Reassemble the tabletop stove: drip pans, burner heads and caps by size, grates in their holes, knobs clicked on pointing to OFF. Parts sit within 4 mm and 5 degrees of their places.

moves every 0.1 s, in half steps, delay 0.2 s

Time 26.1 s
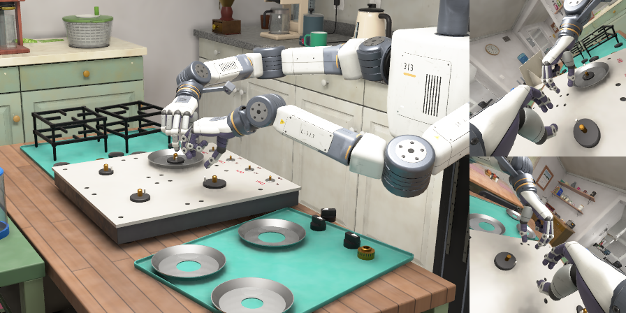C518 R472626660494592461481461410030t515524624i524570625m506569625r490540566l478539559e529590764 L483626638465592519583539460031t515476624i524431625m507430625r490460566l478461559e589610578

R504492497 L504492497t500498500i499501500m500501500
R510484494 L509484491t500493499i499504499m500503499r500500498l501499498
R528480480500504500500 L525482477500504500500t500498500i500501500m500501500r500501500l501500500
R547484465500506500500 L542484461500506500500t500502501i500499501m500499501r500500501
R566492448500508500500 L559492445500508500500i500498501
R580500440500510500500 L572498433501510498500
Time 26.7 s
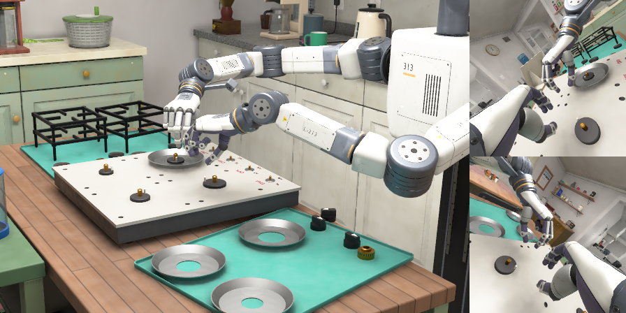C518 R474624659494592462480461410030t515524624i524570625m506569625r490540566l478539559e529589764 L486623636466592519583539459024t515472623i523433625m507432624r490460565l479461558e590609575

R589504435500512500500 L578506430501512498500
R592508433501512498500 L581508429501512498500
R591512432501512498500 L581512429501512498500
R590516433500512500500 L580516426500512500500e587504443
R587520434500512500500 L577524427501512498500
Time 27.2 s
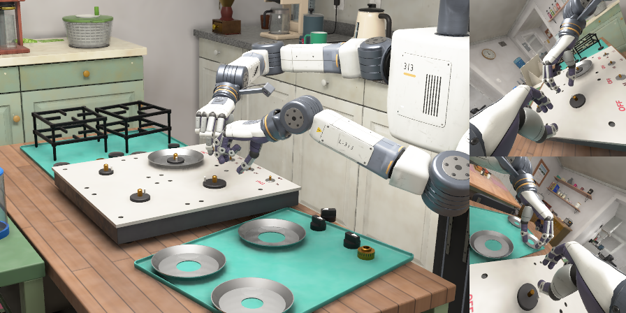C518 R496623643490592463472461412030t515524624i524570625m506569625r490540566l478539559e527588762 L504623619468592522579539452030t515476625i523431626m507431626r490460566l479461559e607613559

R584526435500512500500 L575528431501512498500
R581538438498512499500 L572538433501512498500
R575546441498510499500e487560424 L567548438500510500500
R565556452500508500500e496558433 L558558448500508500500
R553562462500506500500e506558445 L545564460501508498500
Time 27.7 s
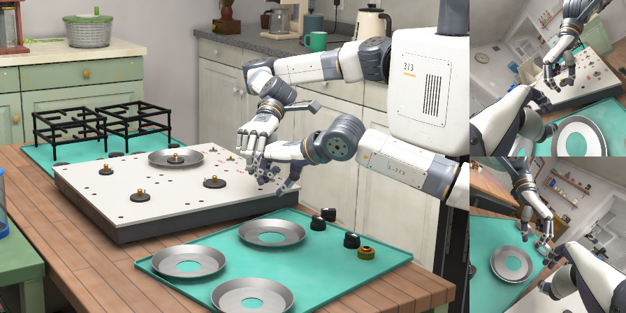C518 R519630625487592464462462416030t515524624i524570625m506569625r490540566l478539559e521600745 L525630600470592525573539444030t515476625i523431626m507431626r490460566l479461559e631615547

R535566475500506500500e512554463 L530566472
R518564487 L517562484
R507548495 L509548491
R504530497 L503530495
R502514501 L501512498
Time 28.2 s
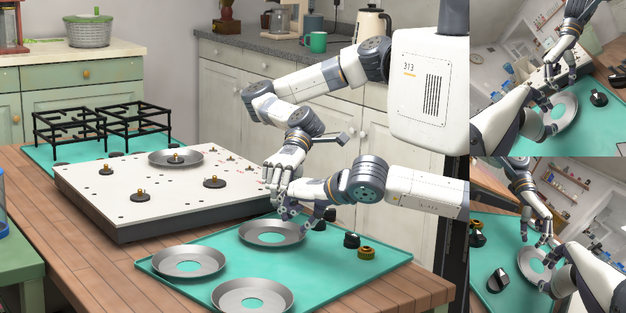C518 R531646616485592465457462418030t515524624i524570625m506569625r490540566l478539559e523614733 L536646590472592528571539441030t515476625i523431626m507431626r490460566l479461559e644620546

hold
hold
hold
hold
R498506499t500504500i500496500m500496500 L497506501t500493500i500506500m500506500
R498512499 L497514501498500499500
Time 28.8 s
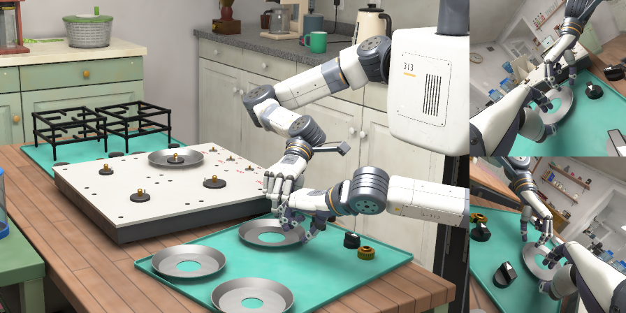C518 R532650616485592465457462418030t515524624i524570625m506569625r490540566l478539559e524617733 L537650590472592527571539441030t515476625i523431626m507431626r490460566l479461559e645622547

R499518497t500504500i500496500m500495500 L499520502t500493500i500507500m500506500
R499520497t500503500i500496500m500495500 L499520502t500494500i500507500m500506500
R500518500t500503500i500496500m500495500 L499518502t500501500i500507500m500506500
R500512500499500502500t500503500i500496500m500495500 L500514500i500507499m500506499
Rt500502501i500496500m500495500 L500512500t500504500i500507499m500506499
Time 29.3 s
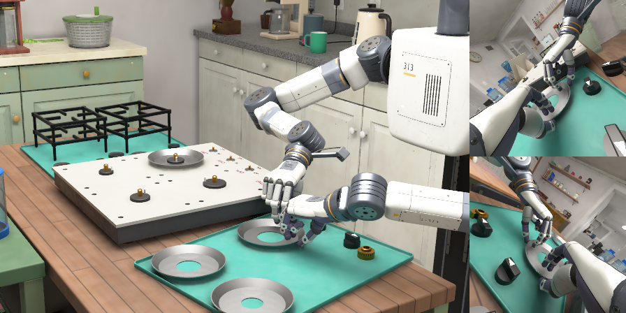C518 R531654615485592465457462418018t515530624i524564625m506563625r490540566l478539559e525618733 L536654590473592527571538441011t515466625i523440626m507439626r490460566l479461559e645623547

R498510499i500496500m500495500 Li500506500m500506500
Rt500501501i500496500m500495500 Li500501500m500505500
Rt499497501i500495500m500495500 Lt500499500i500502499m500501499
Ri500495500m500495500 Lt501491497i498506496m499503497r500500498l500499498
Ri500495500m500496500 Lt502482494i498508496m499506496r500500497l500500497
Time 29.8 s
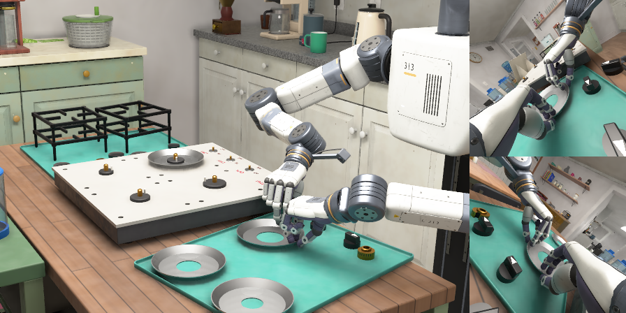C518 R532654616484592464458461418005t516536624i524558625m506555625r490540566l478539559e525619733 L536654590472592526571538441003t515466624i524448626m507448625r490460566l479461559e645624548

Ri500495500m500500499 Lt502480493i497510495m499507496r500500497l501500497
Rt500507498i499497499m500496498r500500499l500500499 Li497511495m499508496r500500497l501499497
Rt501515495i498495497m499493496r500500497l501500497 Lr500500497l501499497
Rt502521491i497492495m499490494 Lr500500497
Rt502519492r500500497l501501497 Li499511495r500500497l500500498
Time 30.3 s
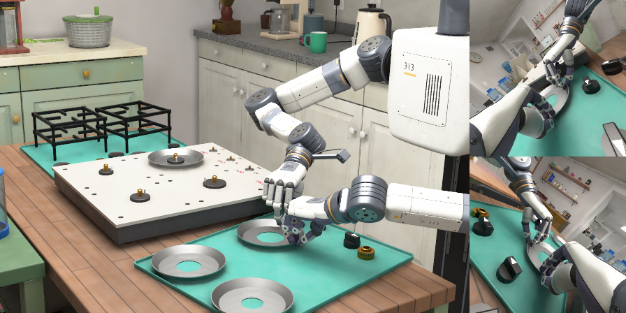C518 R532655615484592464458461418001t515537624i524553626m506552625r490540566l478539559e525619733 L537655590472592527571539441000t515463623i522448625m506448624r490460562l479460555e645624548

Rt502519492i498491496m499489494r500500497l501500498
R498504499m499489495l500500498 Lr500499497l500500498
R498496499r500500497l500500498 L498498499
R498484499l500500498 L500486500
R499462497r500501497l500501498 L500462500500500500500r499499499l500499499
R501440498e481466493 L501440503
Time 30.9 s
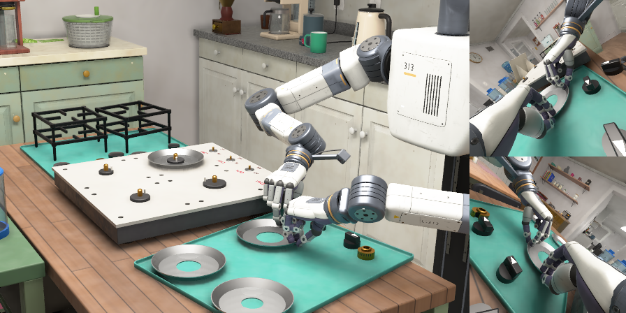C518 R531655615484592464458461418000t515538623i523552624m505552625r490540561l479540554e525619733 L536654590472592527571539441000t515463623i524448625m505449624r490459558l479460552e645624548

R501418498500498500500e475452492 L500418504m500505497r500499499
R497406501r500501498l500501499e475448492 L497406505500500500500
R490404511e479444503 L490402515e474458485
R481408524e485440521 L481408529t501481492m500503498r500499499l500499500e458460490
R468422542r500501499l500501499e493442548 L468422546
